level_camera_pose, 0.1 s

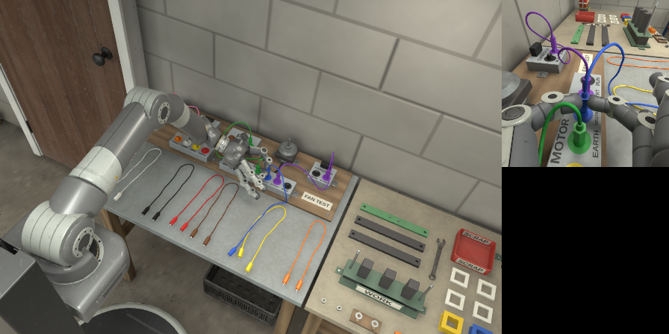R 134 1211 987, 88 33 -35, -37 0 -93, 5, tips 0 -16 159, 30 96 176, 0 12 162, -30 96 176. Base. Camera 1289, 5 77 64, 100 -6 0
R534803497588533465463500407005t500500500i500500500m500500500r500500500 B500500500

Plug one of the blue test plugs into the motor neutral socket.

R533805497587534465463500407000t500520485m500468476
